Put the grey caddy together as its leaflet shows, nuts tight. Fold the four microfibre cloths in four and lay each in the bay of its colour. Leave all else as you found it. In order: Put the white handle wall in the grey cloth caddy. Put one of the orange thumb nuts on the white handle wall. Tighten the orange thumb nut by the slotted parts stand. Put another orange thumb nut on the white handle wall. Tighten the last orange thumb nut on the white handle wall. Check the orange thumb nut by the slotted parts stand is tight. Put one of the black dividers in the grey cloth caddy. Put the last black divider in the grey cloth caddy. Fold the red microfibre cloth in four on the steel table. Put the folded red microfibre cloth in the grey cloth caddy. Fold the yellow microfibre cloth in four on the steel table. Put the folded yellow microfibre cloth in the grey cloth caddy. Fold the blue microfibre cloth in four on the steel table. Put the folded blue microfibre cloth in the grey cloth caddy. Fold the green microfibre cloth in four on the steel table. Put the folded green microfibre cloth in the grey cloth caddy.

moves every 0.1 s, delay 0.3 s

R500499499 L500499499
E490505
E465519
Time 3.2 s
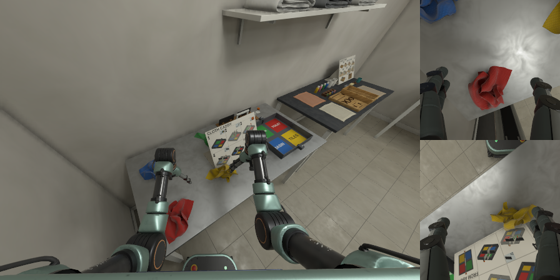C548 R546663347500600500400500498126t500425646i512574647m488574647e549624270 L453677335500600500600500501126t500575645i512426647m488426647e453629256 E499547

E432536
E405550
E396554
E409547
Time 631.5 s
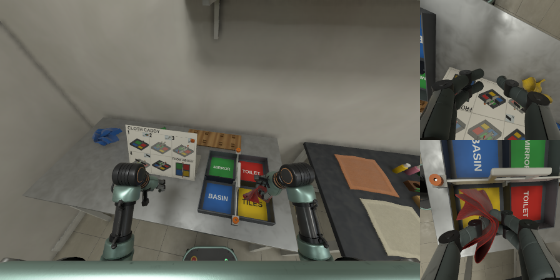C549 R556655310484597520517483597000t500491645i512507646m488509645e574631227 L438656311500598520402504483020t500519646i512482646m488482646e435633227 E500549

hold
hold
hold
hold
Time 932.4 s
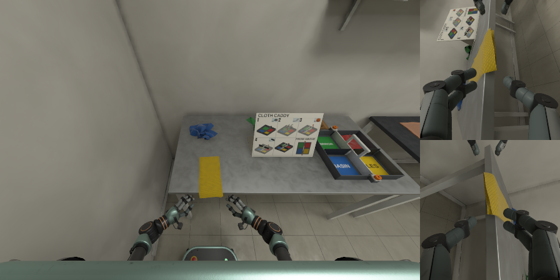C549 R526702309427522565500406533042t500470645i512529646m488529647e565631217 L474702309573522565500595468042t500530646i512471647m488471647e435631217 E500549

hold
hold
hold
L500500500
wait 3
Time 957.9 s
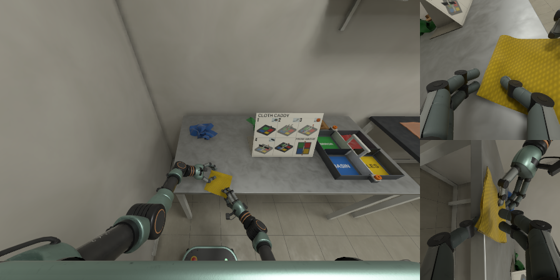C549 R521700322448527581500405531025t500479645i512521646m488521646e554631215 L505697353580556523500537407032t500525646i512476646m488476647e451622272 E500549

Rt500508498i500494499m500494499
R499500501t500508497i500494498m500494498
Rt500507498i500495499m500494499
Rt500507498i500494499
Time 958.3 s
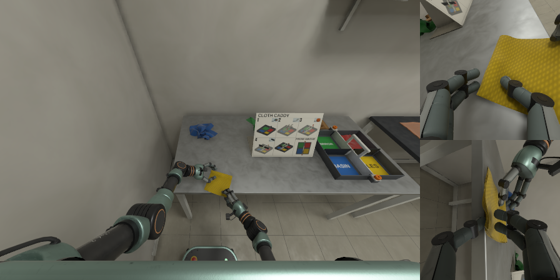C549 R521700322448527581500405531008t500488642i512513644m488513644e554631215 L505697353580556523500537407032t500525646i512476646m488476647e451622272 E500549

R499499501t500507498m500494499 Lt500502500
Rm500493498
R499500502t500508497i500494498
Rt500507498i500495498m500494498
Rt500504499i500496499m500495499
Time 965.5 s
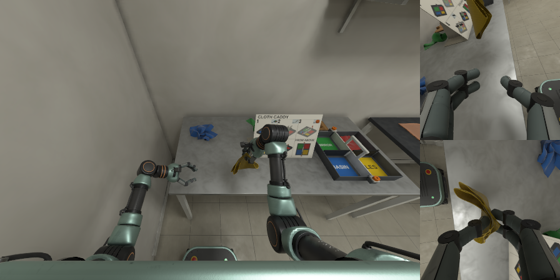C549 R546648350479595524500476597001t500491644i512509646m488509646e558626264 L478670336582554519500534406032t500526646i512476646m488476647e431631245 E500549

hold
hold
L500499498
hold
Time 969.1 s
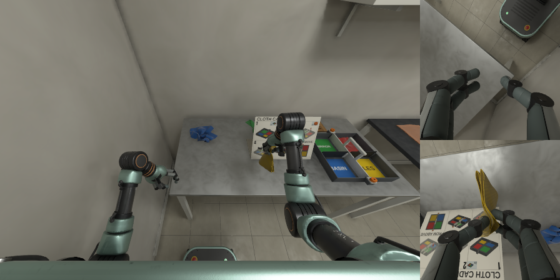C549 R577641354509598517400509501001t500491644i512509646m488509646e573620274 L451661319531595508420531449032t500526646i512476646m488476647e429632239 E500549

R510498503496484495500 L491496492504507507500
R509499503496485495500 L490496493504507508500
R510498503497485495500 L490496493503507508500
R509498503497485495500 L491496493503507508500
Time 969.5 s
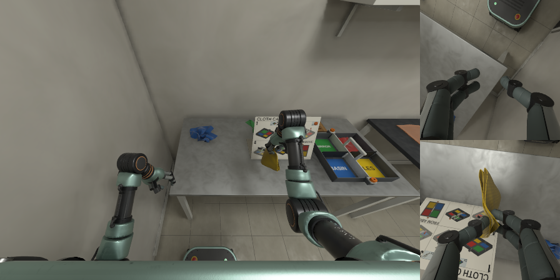C549 R581641355512598515403515481001t500491644i512509646m488509646e574619275 L447659317523597510413525458032t500526646i512476646m488476647e430632237 E500549

R510498503496484494500 L491496493504507508500
R510498503496485494500 L491496493504507508500
R510498503496484494500 L490496492504507508500
R510498502497484495500 L490496492504507508500
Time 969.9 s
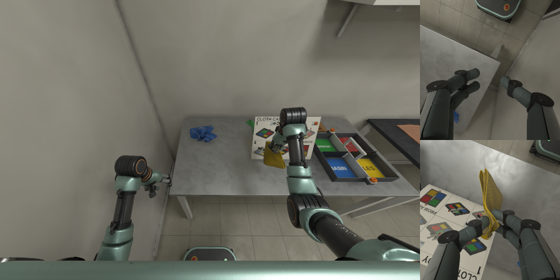C549 R585641357516598512412520457001t500491644i512509646m488509646e575617278 L443658315512598514406516469032t500526646i512476646m488476647e432633233 E500549

R508499501497486495500 L492496493504506507500
R507499501497489496500 L494497495503504506500
R504499501498493498500 L495498496502503504500
hold
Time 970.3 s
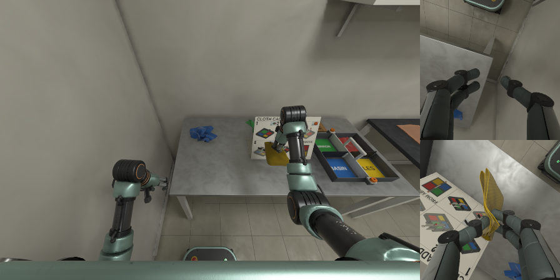C549 R590641359521597511425524438001t500491644i512509646m488509646e576616279 L439656312503598519402507480032t500526646i512476646m488476647e434633228 E500549

L499499499
hold
hold
B500499500
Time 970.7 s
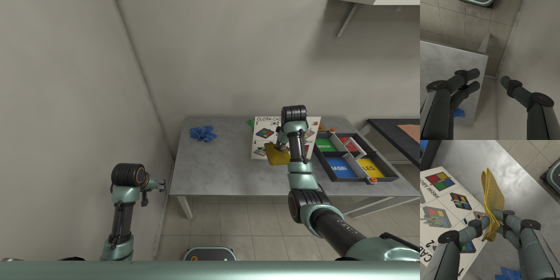C549 R591641359523597511432524431001t500491644i512509646m488509646e576616280 L437656311500598521401503483032t500526646i512476646m488476647e434633227 E500549

B500495500
B500489500
Ri500494497 B500482500
B500476500
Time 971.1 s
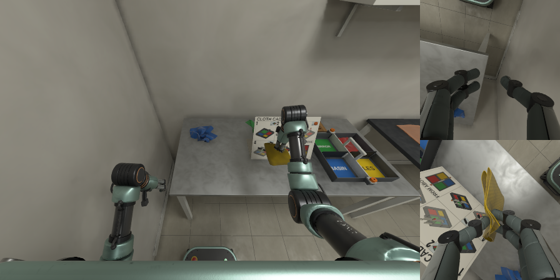C549 R591641359523597511432524431001t500491644i512509646m488509646e576616280 L438656311500598521401503483032t500526646i512476646m488476647e435633227 E500549

B500470500
B500464500
Ri500494498 B500458500
B500453500
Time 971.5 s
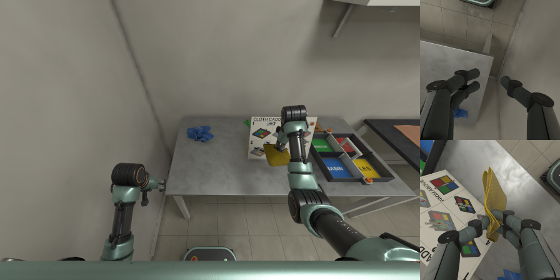C549 R591641359523597511431524431001t500491644i512509646m488509646e576616280 L438656311500598521401503483032t500526646i512476646m488476647e435633227 E500549

B500447500
B500444500
B500439500
B500436500
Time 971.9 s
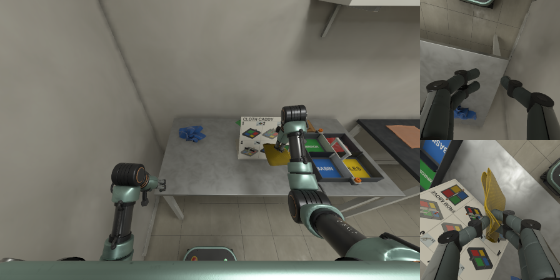C549 R591641359523597511431524431001t500491644i512509646m488509646e576616280 L438656311500598521401503483032t500526646i512476646m488476647e435633227 E500549

R501499499 B500433500
B500430500
B500426500
B499424500
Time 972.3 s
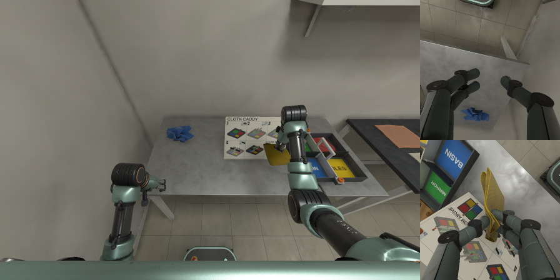C549 R591641359523597511431524431001t500492644i512509646m488509646e576616280 L437656311500598521401503483032t500526646i512476646m488476647e434633227 E500549

B499423499
B500421499
B500421500
B500421500
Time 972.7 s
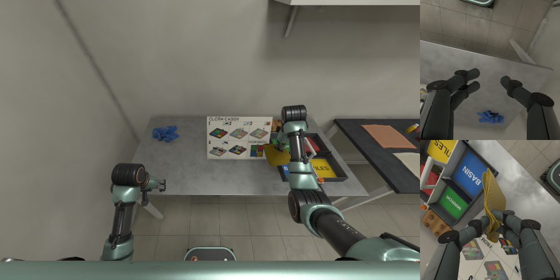C549 R591641359523597511431524431001t500492644i512509646m488509646e576616280 L437656311500598521401503483032t500526646i512476646m488476647e434633227 E500549

B500423500
B500425500
B500426500
B500427500
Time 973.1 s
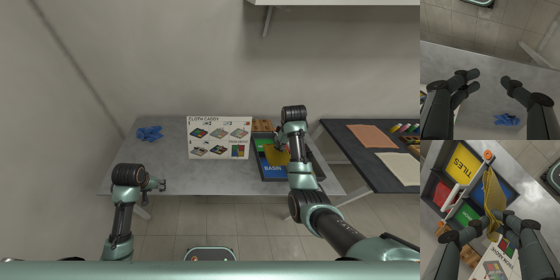C549 R591641360523597511431524431001t500492644i512509646m488509646e575616280 L437656311499598521401503483032t500526646i512476646m488476647e434633227 E500549

B500431500
B500434500
B500439500
B500443500
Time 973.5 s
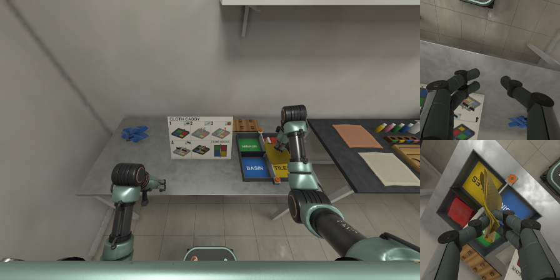C549 R591641359523597511431524431001t500492644i512509646m488509646e576616280 L437656311500598521401503483032t500526646i512476646m488476647e434633227 E500549

B500446500
B500453500
B500456500
B500463500
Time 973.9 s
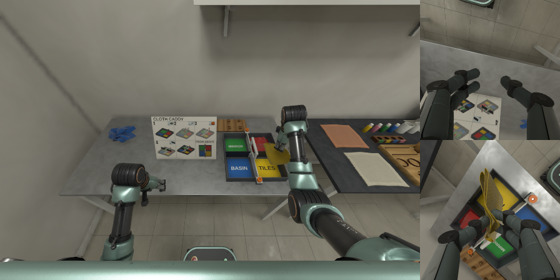C549 R591641359523597511431524431001t500492644i512509646m488509646e575616280 L437656311499598521401503483032t500526646i512476646m488476647e434633227 E500549

B500468500
B500475500
B500481500
B500487500
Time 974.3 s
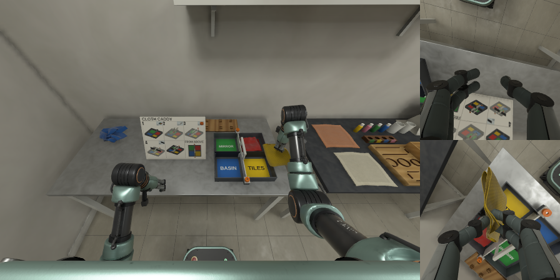C549 R591641359523597511431524431001t500492644i512509646m488509646e573616280 L437656311499598521401503483032t500526646i512476646m488476647e432633227 E500549

hold
B505498500
B518500500
B534500500
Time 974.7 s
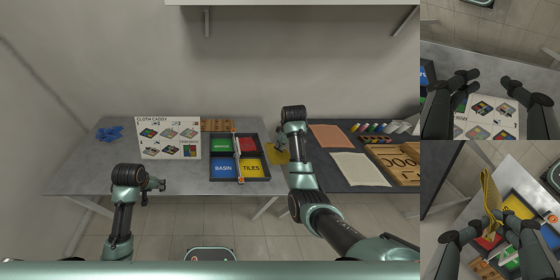C549 R591641359523597511431524431001t500492644i512509646m488509646e575616280 L437656311499598521401503483032t500526646i512476646m488476647e433633227 E500549

B545500500
B549500500
B547500500
B537500500
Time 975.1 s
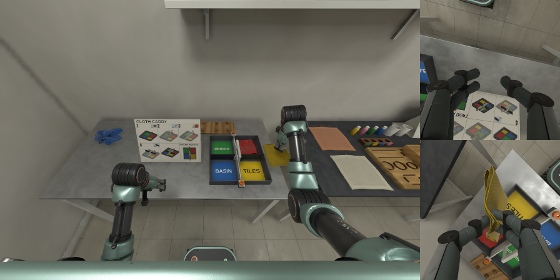C549 R591640361523597512431524431001t500492644i512509646m488509646e576616281 L438655313500598522401503483032t500526646i512476646m488476647e435633228 E500549

B519500500
hold
hold
hold
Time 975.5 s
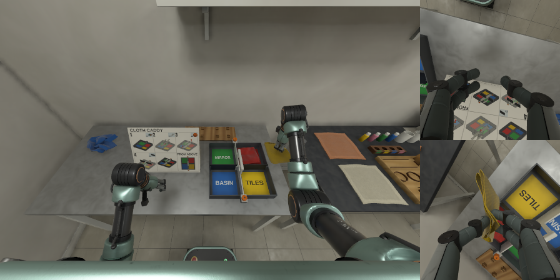C550 R591641358523597510431523431001t500492644i512509646m488509646e576615276 L437656309500598520401503483032t500526646i512476646m488476647e434632223 E500549

hold
hold
hold
hold
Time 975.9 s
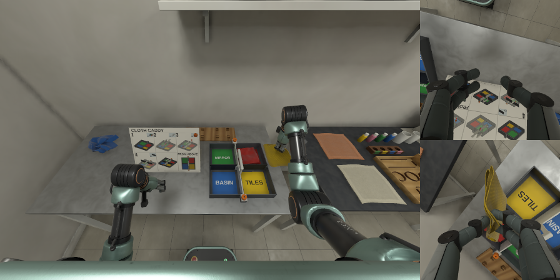C549 R591640360523597511431524431001t500491644i512509646m488509646e576616282 L437656312500598522401503483032t500526646i512476646m488476647e434633229 E500549

hold
hold
hold
hold
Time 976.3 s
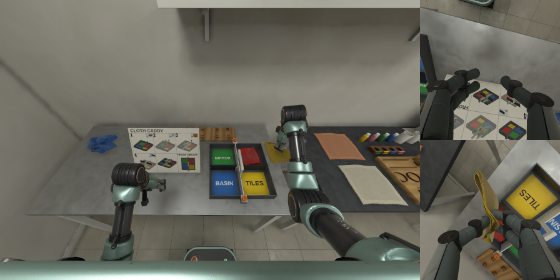C549 R591641359523597511431524431001t500492644i512509646m488509646e576616279 L437656311500598521401503483032t500526646i512476646m488476647e434633226 E500549

hold
hold
hold
hold
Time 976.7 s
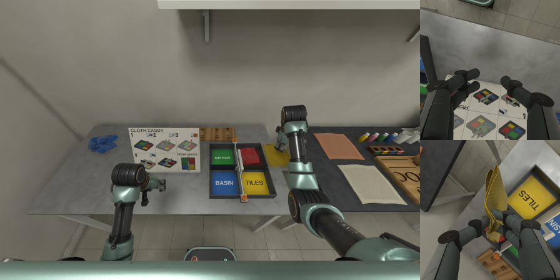C549 R591641360523597511431524431001t500492644i512509646m488509646e576616280 L437656311500598521401503483032t500526646i512476646m488476647e434633227 E500549

hold
hold
hold
hold
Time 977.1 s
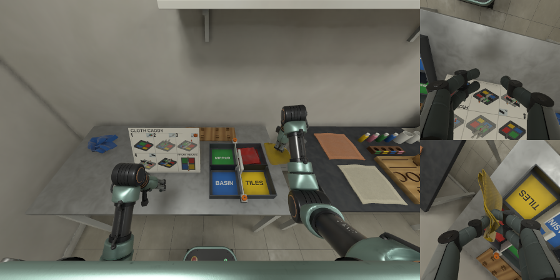C549 R591641359523597511431524431001t500492644i512509646m488509646e576616280 L437656311500598521401503483032t500526646i512476646m488476647e434633227 E500549

hold
hold
hold
hold
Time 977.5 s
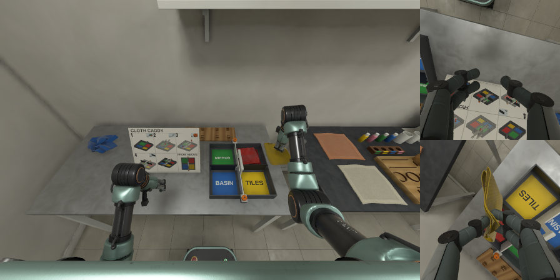C549 R591641359523597511431524431001t500492644i512509646m488509646e576615280 L437656311500598521401503483032t500526646i512476646m488476647e434633227 E500549

hold
hold
hold
hold
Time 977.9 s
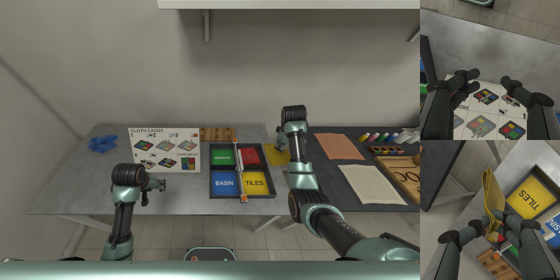C549 R591641359523597511431524431001t500492644i512509646m488509646e576616280 L437656311500598521401503483032t500526646i512476646m488476647e434633227 E500549

hold
hold
hold
hold
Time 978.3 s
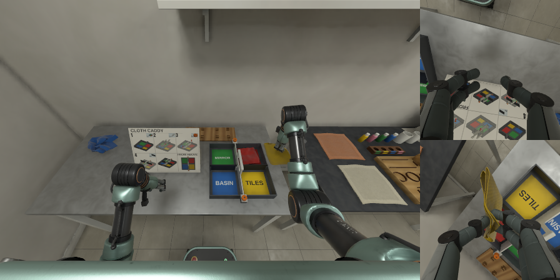C549 R591641359523597511431524431001t500492644i512509646m488509646e576616280 L437656311500598521401503483032t500526646i512476646m488476647e434633227 E500549

hold
hold
hold
hold
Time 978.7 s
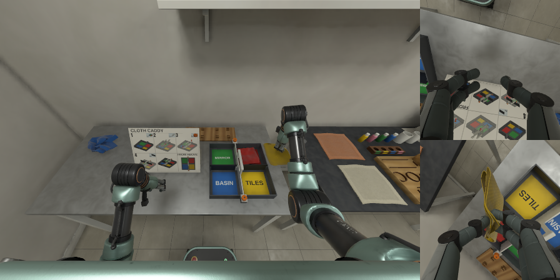C549 R591641359523597511431524431001t500492644i512509646m488509646e576616280 L437656311500598521401503483032t500526646i512476646m488476647e434633227 E500549

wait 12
R497505499500500501500
R495512499501500502500
R493519498501499503500
R493521498501499503500
R492523498502499503500
R491523498502499503500
R491523496501499503500
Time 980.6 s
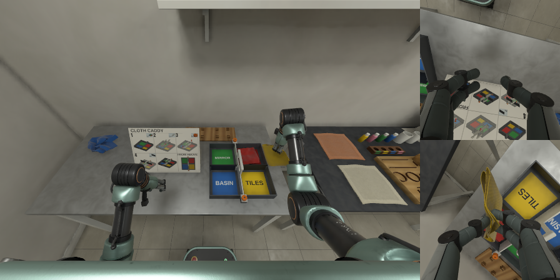C549 R589646359520597512431522431001t500492644i512509646m488509646e575617278 L437656311500598521401503483032t500526646i512476646m488476647e434633227 E500549

R492522494501500502500
R492522492501500502500
R491521490
R490519489
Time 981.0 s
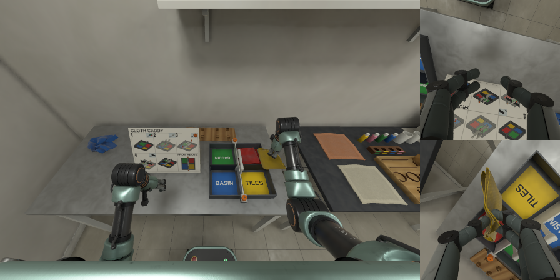C549 R586656359516598513431521431001t500492644i512509646m488509646e574620274 L437656311500598521401503483032t500526646i512476646m488476647e434633227 E500549

R488517487501500500500
R487517486
R486516486
R487516486
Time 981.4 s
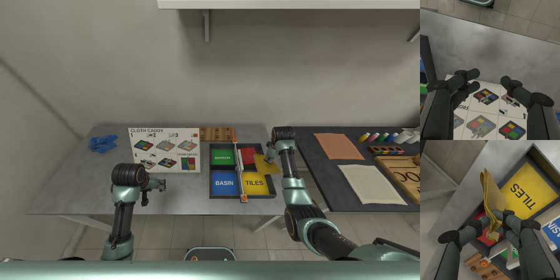C549 R583664356515598514431520431001t500492644i512509646m488509646e572623269 L437656311500598521401503483032t500526646i512476646m488476647e434633227 E500549

R486516486
R489513487
R491509490
R495505494
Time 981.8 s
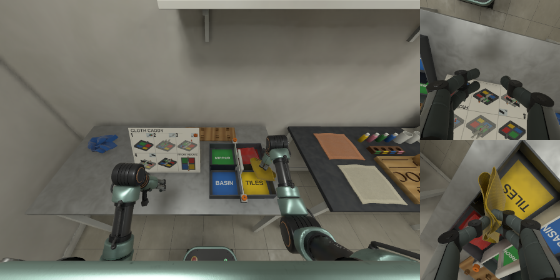C549 R577672350514598515431521431001t500492644i512509646m488509646e567627262 L437656311500598521401503483032t500526646i512476646m488476647e434633227 E500549

hold
hold
hold
hold
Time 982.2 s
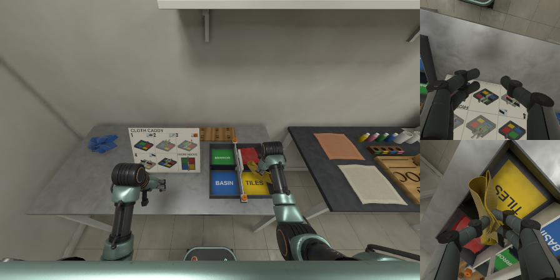C549 R574676347515598515431521431001t500492644i512509646m488509646e565629259 L437656311500598521401503483032t500526646i512476646m488476647e435633227 E500549

hold
hold
hold
hold
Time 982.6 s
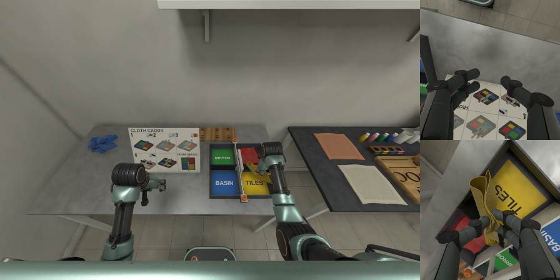C549 R573676347514598515431521431001t500492644i512509646m488509646e564629259 L437656311500598521401503483032t500526646i512476646m488476647e434633227 E500549

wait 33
R498502497
R495506494
R492511492
R491513490
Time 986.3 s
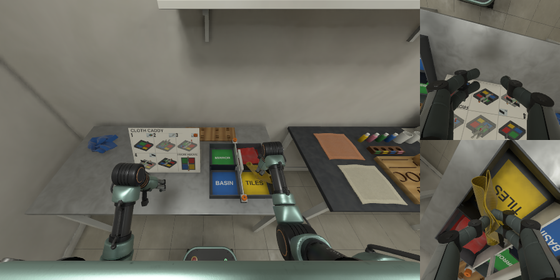C549 R573676347515598515431521431001t500492644i512509646m488509646e564629259 L437656311500598521401503483032t500526646i512476646m488476647e434633227 E500549

R491513489
R491513490
R491513490
R491514491
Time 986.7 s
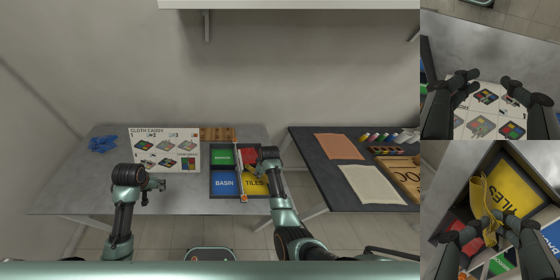C549 R570681343515598515431521431001t500492644i512509646m488509646e561630255 L437656311500598521401503483032t500526646i512476646m488476647e435633227 E500549

R491514491
R491515491
R492514491
R493514491499500500500
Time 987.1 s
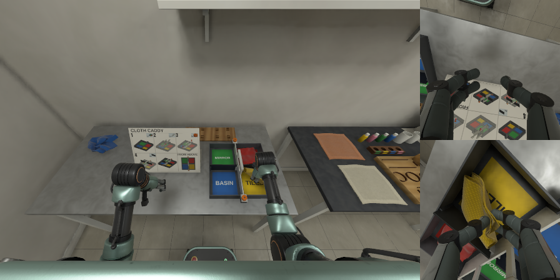C549 R566687340515598515431521431001t500492644i512509646m488509646e558631252 L437656311500598521401503483032t500526646i512476646m488476647e434633227 E500549

R493515491499500501500
R492514492
R494512492
R495509494
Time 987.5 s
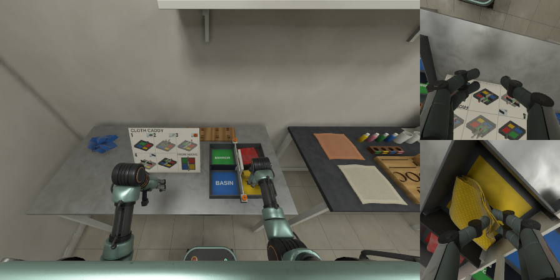C549 R563694337514598514431520431001t500492644i512509646m488509646e556631249 L437656311500598521401503483032t500526646i512476646m488476647e435633227 E500549

hold
hold
R500499499
hold
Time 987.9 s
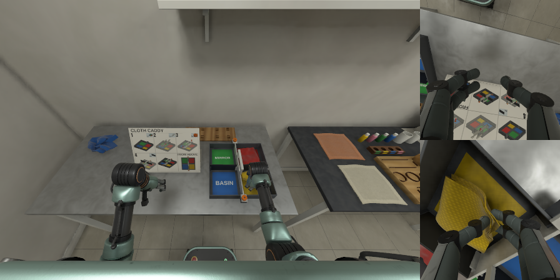C549 R561698334514598514431519431001t500492644i512509646m488509646e554632247 L437656312500598521401503483032t500526646i512476646m488476647e435633227 E500549

R500499499499500501500
R501498498498500502500
R502498496496499504500
R502498493495500505500
R503498493494500506500
R503498492493500507500
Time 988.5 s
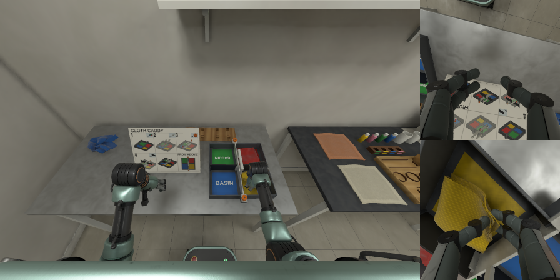C549 R561698334512599512430517430001t500492644i512509646m488509646e556632248 L438656312500598521401503483032t500526646i512476646m488476647e435633227 E500549

R503498492492500507500
R502498494494500506500
R502498495496500505500
R501499497497500503500
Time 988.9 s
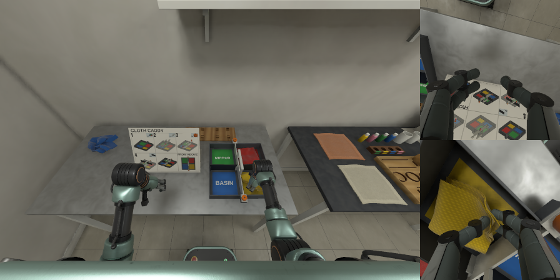C549 R562697331503600503430504429001t500492644i512509646m488509646e561631251 L437656311500598521401503483032t500526646i512476646m488476647e434633227 E500549

R501499498
hold
hold
hold
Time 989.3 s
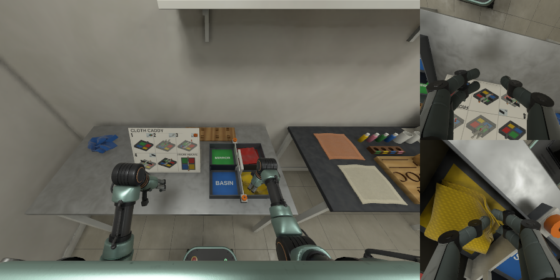C549 R562697329498600497429496429000t500492644i512509646m488509646e563631252 L437656311500598521401503483032t500526646i512476646m488476647e434633227 E500549

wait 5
R498499500501503500500
R497499500501507500500
R497500500500510500500
R496500500500512500500
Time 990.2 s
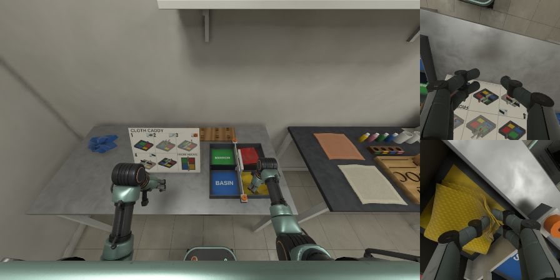C549 R562697330497600497428496430000t500492644i512509646m488509646e563631252 L437656311500598521401503483032t500526646i512476646m488476647e434633227 E500549

R496500501500513500500
R495499501501513500500
R495499501501513500500
R495499500500512500500
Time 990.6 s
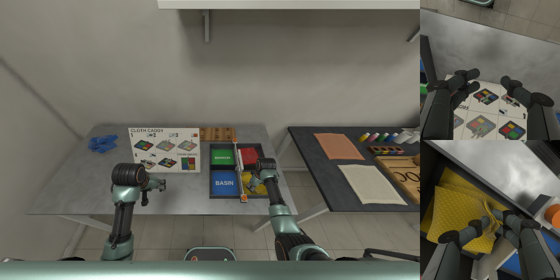C549 R561697330497600498418496442000t500492644i512509646m488509646e562631252 L437656311500598521401503483032t500526646i512476646m488476647e434633227 E500549

R497499500500510500500
R498499501500508500500
R499500500
hold
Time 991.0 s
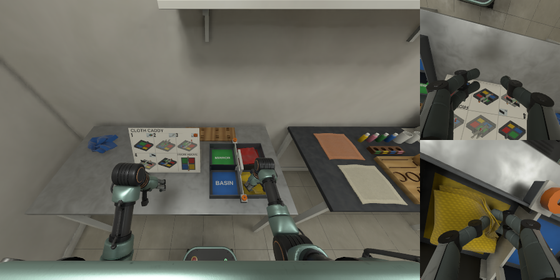C549 R559697331497600499410497457000t500492644i512509646m488509646e561631252 L437656311500598521401503483032t500526646i512476646m488476647e435633227 E500549

hold
hold
hold
hold
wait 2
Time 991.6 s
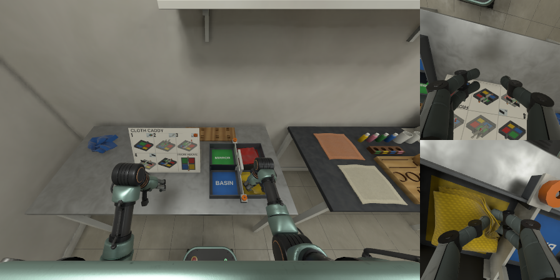C549 R559697331497600499408497460000t500492644i512509646m488509646e560631252 L437656311500598521401503483032t500526646i512476646m488476647e435633227 E500549

hold
hold
hold
R502499499501501500500
R505499499
R506499499
R506499500
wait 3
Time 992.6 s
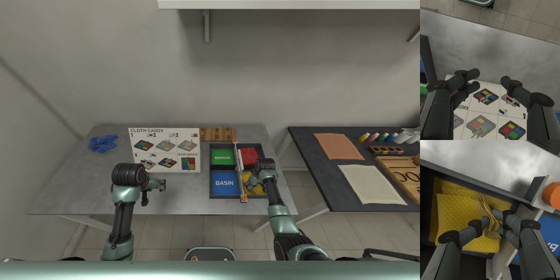C549 R561697331497600499408497461000t500492644i512509646m488509646e562631252 L437656311500598521401503483032t500526646i512476646m488476647e435633227 E500549

hold
R500499499499500500500t500505498i500495498m500495498
Rt500499500i500501499m500501499
R499499499t500494501i500504500m500504500
R499499498t500489501i500509500m500508500
